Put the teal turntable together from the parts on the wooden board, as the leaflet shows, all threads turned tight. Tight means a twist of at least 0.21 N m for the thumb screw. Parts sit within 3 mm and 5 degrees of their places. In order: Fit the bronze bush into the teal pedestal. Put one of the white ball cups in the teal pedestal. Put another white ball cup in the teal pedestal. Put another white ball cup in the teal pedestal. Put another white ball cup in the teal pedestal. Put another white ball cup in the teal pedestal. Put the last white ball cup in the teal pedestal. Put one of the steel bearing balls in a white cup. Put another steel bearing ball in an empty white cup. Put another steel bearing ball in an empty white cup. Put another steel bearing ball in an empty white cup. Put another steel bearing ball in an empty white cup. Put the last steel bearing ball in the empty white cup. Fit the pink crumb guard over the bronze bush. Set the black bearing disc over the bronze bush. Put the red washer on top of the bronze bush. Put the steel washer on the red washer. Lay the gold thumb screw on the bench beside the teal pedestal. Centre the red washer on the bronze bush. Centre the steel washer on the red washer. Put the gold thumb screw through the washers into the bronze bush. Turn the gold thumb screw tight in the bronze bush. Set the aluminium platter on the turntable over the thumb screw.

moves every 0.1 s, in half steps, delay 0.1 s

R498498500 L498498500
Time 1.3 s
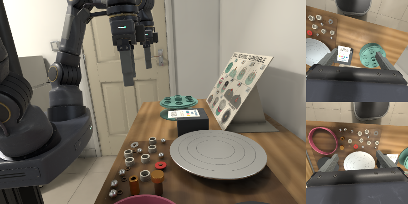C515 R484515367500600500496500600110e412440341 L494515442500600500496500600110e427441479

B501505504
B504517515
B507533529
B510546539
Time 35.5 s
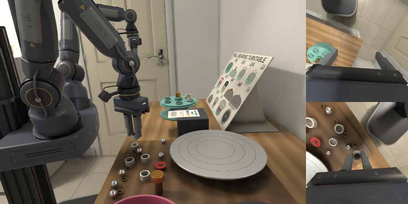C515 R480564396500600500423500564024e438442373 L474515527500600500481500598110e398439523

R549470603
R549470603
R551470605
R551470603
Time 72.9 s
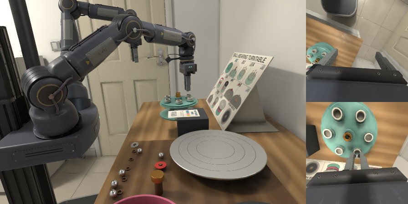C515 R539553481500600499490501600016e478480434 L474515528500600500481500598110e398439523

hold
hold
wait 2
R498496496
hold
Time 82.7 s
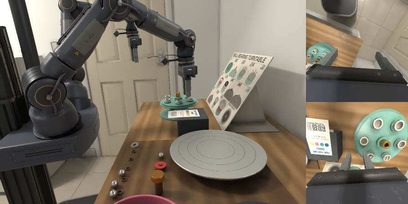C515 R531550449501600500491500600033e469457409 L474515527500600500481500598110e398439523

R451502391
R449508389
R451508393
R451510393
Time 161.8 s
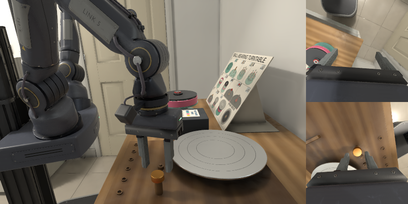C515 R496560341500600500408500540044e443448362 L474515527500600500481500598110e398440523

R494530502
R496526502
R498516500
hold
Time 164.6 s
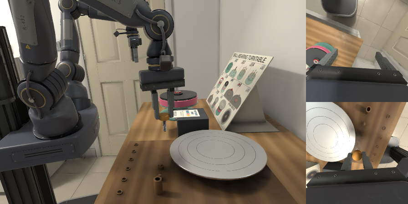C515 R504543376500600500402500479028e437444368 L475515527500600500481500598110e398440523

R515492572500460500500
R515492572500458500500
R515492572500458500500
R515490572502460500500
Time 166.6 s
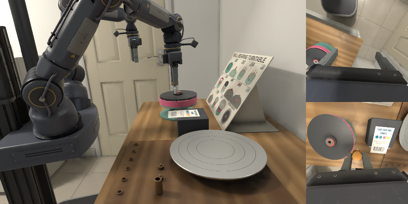C515 R521535453500600500515500401028e472459396 L474515527500600500481500598110e398440523

R517492582500464498500
R519494590500472500500
R515502574500484500500
R509508550
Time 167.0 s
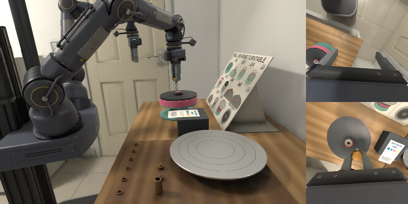C515 R525534470500600500537500407028e478466410 L474515527500600500481500598110e398440523

R504506522
hold
hold
hold
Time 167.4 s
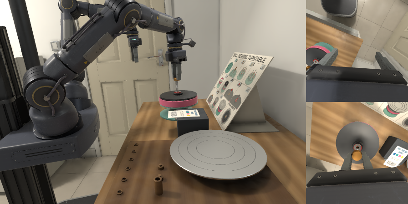C515 R525536475500600500538500408028e478468413 L474515527500600500481500598110e398440523

hold
R498498496
hold
R500498496
hold
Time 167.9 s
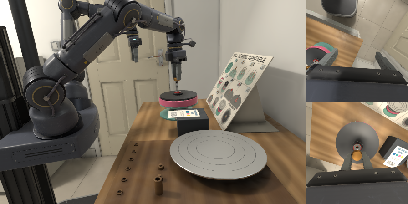C515 R525536475500600500538500408028e478468412 L474515527500600500481500598110e398440523

hold
hold
R496506498
R496516496
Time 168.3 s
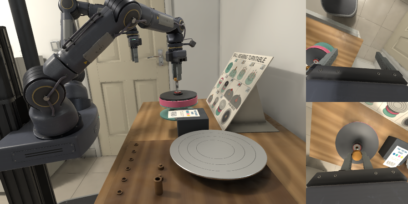C515 R526536474500600500538500408028e478468412 L474515527500600500481500598110e398440523

R496522496
R498522498
R498520498
R498516498
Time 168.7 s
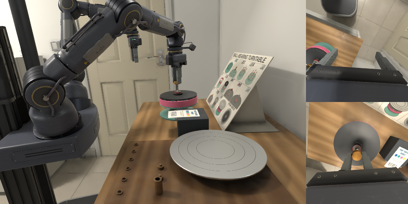C515 R526540474500600500538500408028e479469412 L474515527500600500481500598110e398440523

R498516498
hold
hold
hold
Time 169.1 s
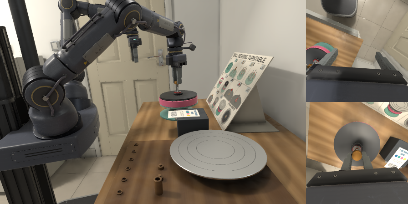C515 R526540474501600500538500408028e479469412 L474515527500600500481500598110e398439523

R494506496
R494498496
R496496498
R498498500
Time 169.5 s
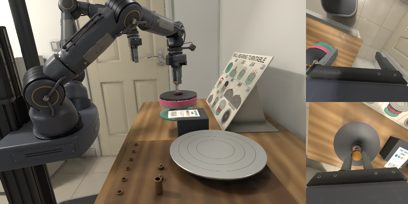C515 R526540474500600500538500408028e479469412 L475515528500600500481500598110e398440523

R498506500
R498514498
R498516498
hold
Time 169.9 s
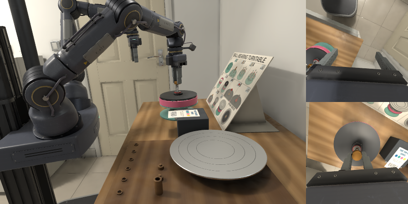C515 R526540474501600500538500408028e479469412 L474515527500600500481500598110e398439523

hold
R496506498
R496498498
R496496498
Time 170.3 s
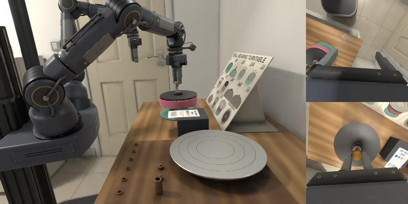C515 R526540474501600500538500408028e479469412 L474515527500600500481500598110e398440523

R496498500
R496506500
R498514500
hold
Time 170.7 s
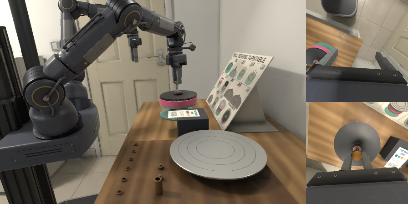C515 R526540475501600500538500408028e479469412 L474515527500600500481500598110e398440523

R498516498
hold
hold
R496506498
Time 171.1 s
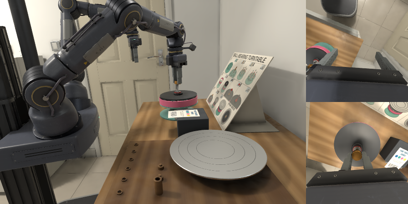C515 R526540475501600500538500408028e479469412 L474515527500600500481500598110e398439523

R496498498
R496496496
R496498494
R498506494
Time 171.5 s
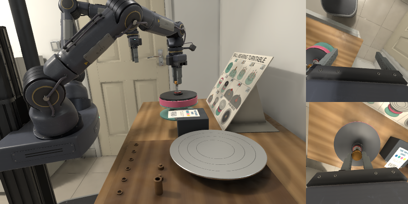C515 R526540474500600500538500408028e479469412 L474515528500600500481500598110e398440523

R498514496
hold
R498516498
hold
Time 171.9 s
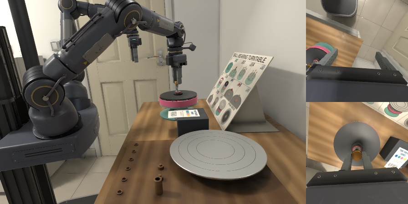C515 R526540474501600500538500408028e479469412 L474515527500600500481500598110e398439523

hold
R496506496
R496498496
R498496498
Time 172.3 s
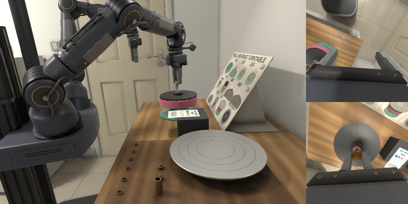C515 R526540474501600500538500408028e479469412 L474515527500600500481500598110e398440523

R500498500
R500506500
R500514498
R498514498
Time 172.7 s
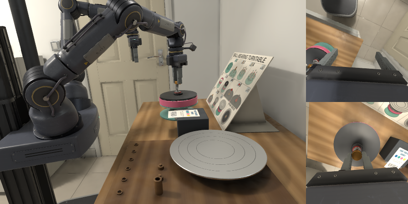C515 R526540474500600500538500408028e479469412 L474515527500600500481500598110e398440523

hold
hold
R496506496
R496498496
R492496496
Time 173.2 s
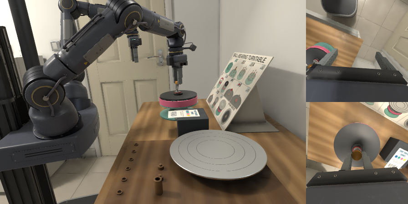C515 R527540475501600500538500408028e479469412 L474515527500600500481500598110e398440523

R490498496
R492504496
R496512498
R498514498
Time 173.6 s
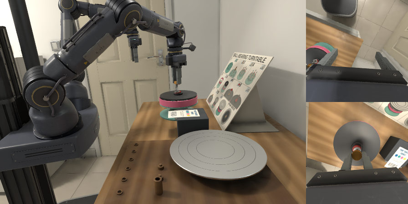C515 R525540474500600500538500408028e479469412 L474515527500600500481500598110e398439523

hold
hold
hold
R500514498
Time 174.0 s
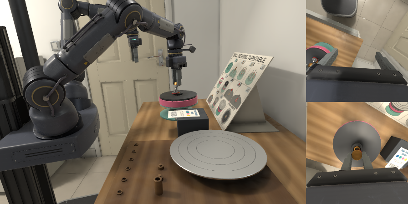C515 R525542474500600500538500408028e479469412 L474515527500600500481500598110e398440523

R500526498
R500536498
R496544498498508504500
R494544496498546504500
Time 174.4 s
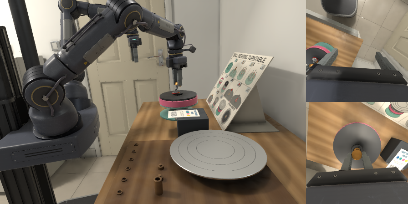C515 R526543475502600501538500408028e480469412 L474515527500600500481500598110e398439523

R492540494498588506500
R492526494500612504500
R496506498500620500500
R496498498500622500500
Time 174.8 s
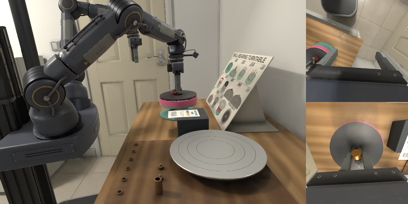C515 R526548474500600500489500401029e479470414 L475515527500600500481500598110e398440523

R498496500500618500500
R500496498500618500500
R500498498500616500500
R498498498500620500500
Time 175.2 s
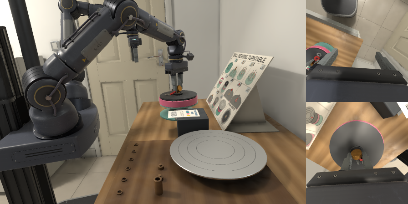C515 R526548474500600500418500442028e476467418 L474515527500600500481500598110e398440523

R498498498500618500500
R498498500500620500500
R498498500500616500500
R498500498500620500500e480492530
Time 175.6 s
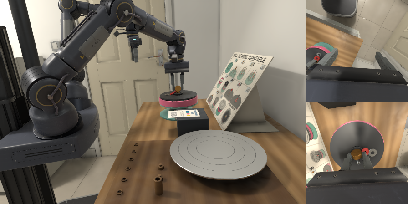C515 R526548474500600500406500533028e472465423 L474515527500600500481500598110e398440523

R498498498500616500500
R498498498500618500500
R498498498500620500500
R498500498500620500500
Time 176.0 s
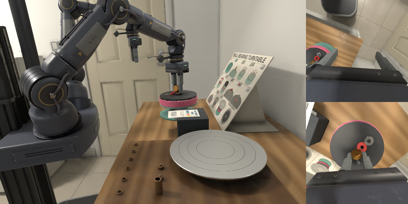C515 R526548474500600500451500587028e468463428 L474515527500600500481500598110e398439523

R498498498500620500500
R498498498500618500500
R498498498500618500500
R498500498500618500500
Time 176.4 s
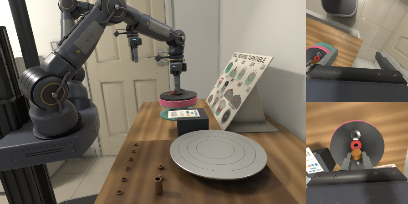C515 R526548474500600500533500594028e465463433 L474515527500600500481500598110e398439523

R500498498500620500500
R500498498500620500500
R498498500500618500500
R498500498500618500500
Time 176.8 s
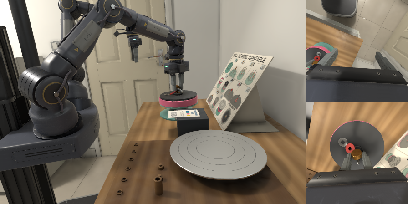C515 R526549474500600500592500539028e461463438 L474515528500600500481500598110e398439523

R498498498500610498500
R498498498500574498500
R498498498
R500498498500504500500
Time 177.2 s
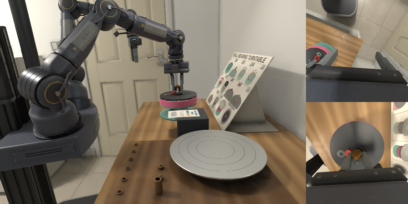C515 R526549475500600500595500469028e458464443 L474515528500600500481500598110e398439523

hold
R498498498
R498498498500500500510
R498498498500500500508
hold
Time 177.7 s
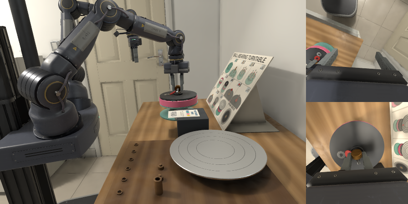C515 R526549474500600500594500467028e458465443 L474515528500600500481500598110e398439523

hold
R498498498500492500500
R498498498500454500500
R498498498500412500500
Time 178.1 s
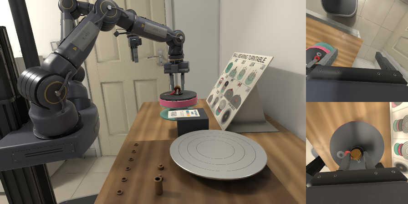C515 R526549475500600500596500472036e459464442 L474515528500600500481500598110e398439523

R500498496500388500500
R498500496500382500500
R498498498500382500500
R498500498500382500500
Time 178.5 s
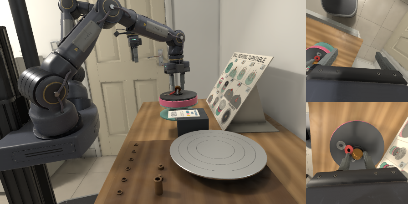C515 R526549474500600500593500537036e461463438 L474515528500600500481500598110e398439523

R500498498500382500500
R498498498500382500500
R498498498500382500500
R498500498500380500500
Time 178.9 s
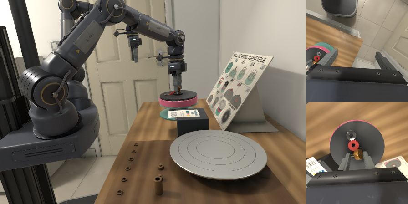C515 R526549474500600500535500594036e465463432 L474515527500600500481500598110e398439523

R498498498500382500500
R498498498500384500500
R498498498500380500500e516506482
R498500498500382500500
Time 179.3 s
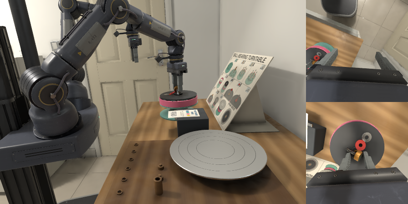C515 R526549474500600500453500588036e469463427 L474515527500600500481500598110e398439523

R498498498500380500500
R498500498500380500500
R498498500500382500500
R498500498500380500500
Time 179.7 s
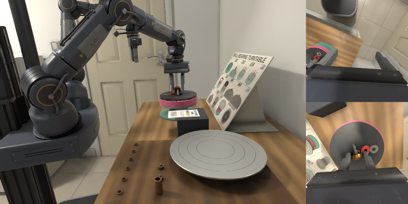C515 R526549474500600500403500524036e472465423 L474515527500600500481500598110e398439523

R500498498500382500500
R498500498500382500500
R498498498500382500500
R498500498500382500500
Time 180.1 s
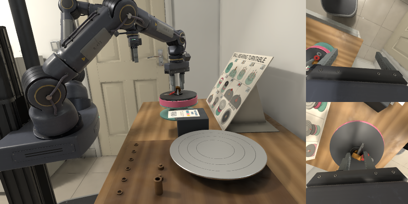C515 R526549474500600500423500436036e477467418 L474515527500600500481500598110e398439523

R498498498500380500500
R498500498500382500500
R498498498502384500500
R498498500502388500500
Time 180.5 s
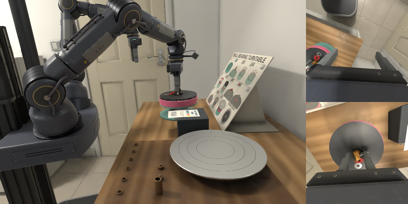C515 R526549474500600499497499400036e480470414 L474515527500600500481500598110e398439523

R498498498500428500500
R498500500500472498500
hold
R498498498500500500464
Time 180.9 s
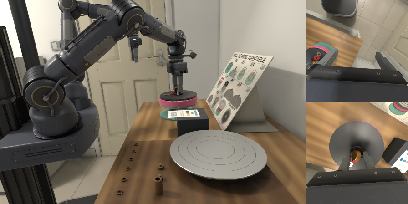C515 R526549474500600500539500408036e481471413 L474515527500600500481500598110e398439523

hold
hold
hold
hold
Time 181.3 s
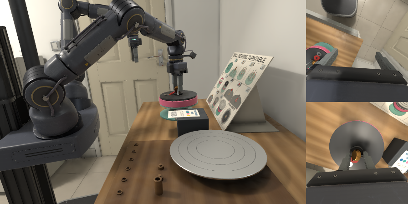C515 R526549474500600500539500408036e481471413 L474515527500600500481500598110e398439523

hold
hold
hold
R500514492498508500500
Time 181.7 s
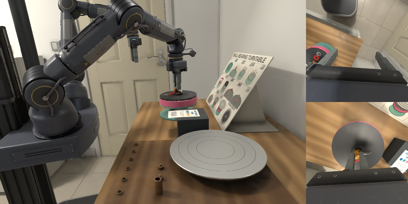C515 R526547475500600501539501408013e481471413 L474515528500600500481500598110e398439523

R500514492498548500500
R500514494498590500500
R498514494498612502500
R496514494498618502500
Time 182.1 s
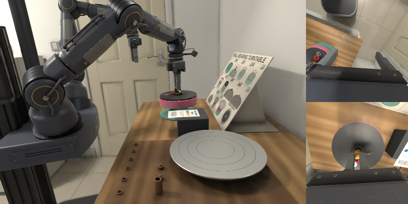C515 R526547475501600501508501400013e479470414 L474515527500600500481500598110e398439523

R496514494498620502500
R496514496498620502500 L498498498
R496514496498620502500
R496514498500622502500
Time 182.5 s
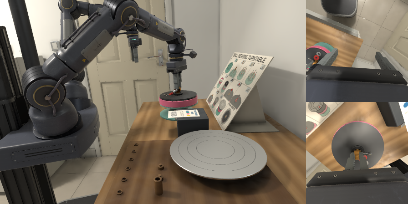C515 R526547474500600501433501426012e476467417 L474515527500600500481500598110e398439523

R494514498500620502500
R494514498500620502500
R494514498498620502500
R496516500498622502500
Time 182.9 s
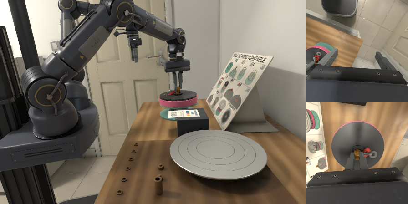C515 R526547474501600501401500511012e472464422 L474515527500600500481500598110e398439523

R496516500500622502500
R496516500500620500500
R498516500500620500500
R498516502500622500500
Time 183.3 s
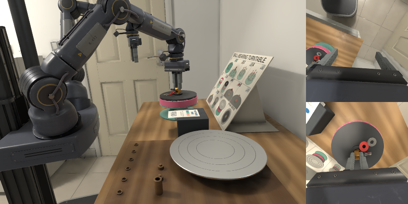C515 R526547474500600500434500575012e470463426 L474515527500600500481500598110e398439523

R498516502500622500500
R500516500500620500500
R500516500502620500500
R500516500502620498500
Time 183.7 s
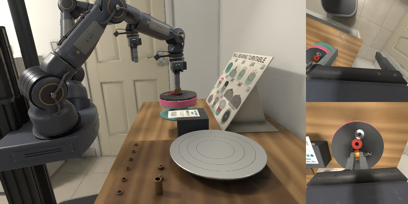C515 R526547474500600500521500598012e465463432 L474515527500600500481500598110e398439523

R502516498500624498500
R502516498500624500500
R502516496500620500500
R502516496498620500500
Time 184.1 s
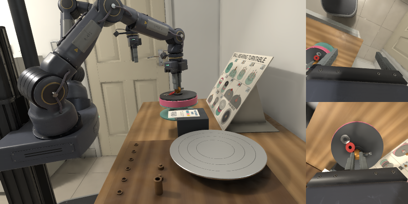C515 R525547475500600501587500549012e462463437 L474515527500600500481500598110e398439523

R502516496498620500500e481514538
R502516494498616500500
R502516494498576498500
R500516494498530500500
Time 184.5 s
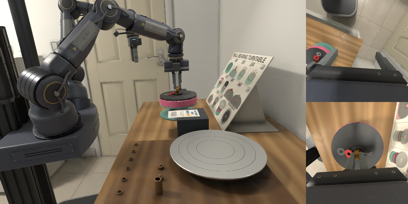C515 R526547475500600501598500480012e459464442 L474515528500600500481500598110e398439523

hold
hold
R500500494
R498480492
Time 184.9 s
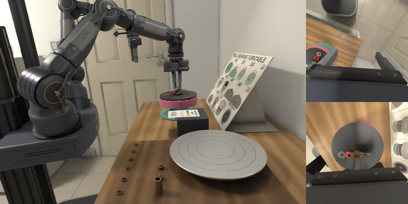C515 R526547475500600500595500468012e458465443 L474515528500600500481500598110e398439523

R490452486500496500500
R478432480502488500500
R470446470502476502500
R466476462500468506500
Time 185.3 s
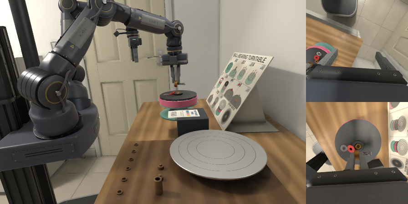C515 R523538472500600501596501472012e456460440 L474515527500600500481500598110e398439523

R467496460500462506500
R467500460500460506500
R465498458500460506500
R465498458500460506500
